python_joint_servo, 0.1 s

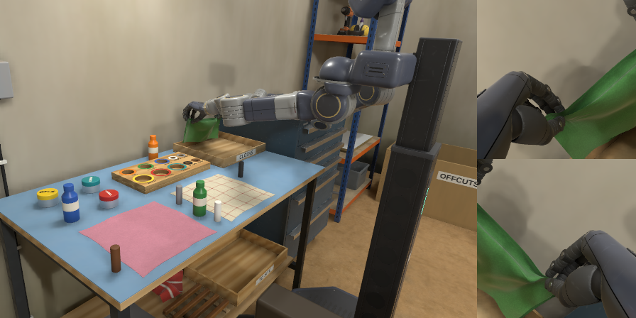R joints 23 61 -54 55 24 -31 16, 790 -176 138, 54 0 -84, 82 21 53, 0, tips 17 41 124, 21 55 126, 3 51 126, -12 47 121, -28 49 110. L joints 5 78 -88 46 15 -35 66, 788 7 138, 54 0 -84, -82 21 -53, 3, tips 15 -46 122, 21 -61 125, 4 -67 125, -13 -61 122, -27 -62 110. Torso joints 535. Base. Camera -238 1110 501, 54 -78 -33, -81 -59 7
right.servo_j([0.398, 1.061, -0.940, 0.964, 0.412, -0.541, 0.280])
right.gripper.move(0.000)
right.move_thumb(0.017, 0.041, 0.124)
right.move_index(0.021, 0.055, 0.126)
right.move_middle(0.003, 0.051, 0.126)
right.move_ring(-0.012, 0.047, 0.121)
right.move_little(-0.028, 0.049, 0.110)
left.servo_j([0.093, 1.357, -1.544, 0.804, 0.266, -0.612, 1.153])
left.gripper.move(0.003)
left.move_thumb(0.015, -0.046, 0.122)
left.move_index(0.021, -0.061, 0.125)
left.move_middle(0.004, -0.067, 0.125)
left.move_ring(-0.013, -0.061, 0.122)
left.move_little(-0.027, -0.062, 0.110)
torso.move(0.535)
base.move(0.000, 0.000, 0.000)

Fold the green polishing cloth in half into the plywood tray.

right.servo_j([0.370, 1.078, -0.938, 0.894, 0.420, -0.495, 0.269])
right.move_thumb(0.021, 0.077, 0.103)
right.move_index(0.019, 0.030, 0.114)
right.move_middle(0.005, 0.040, 0.118)
right.move_little(-0.027, 0.049, 0.110)
left.servo_j([0.062, 1.358, -1.562, 0.732, 0.268, -0.566, 1.169])
left.gripper.move(0.000)
left.move_thumb(0.016, -0.051, 0.121)
left.move_index(0.021, -0.057, 0.124)
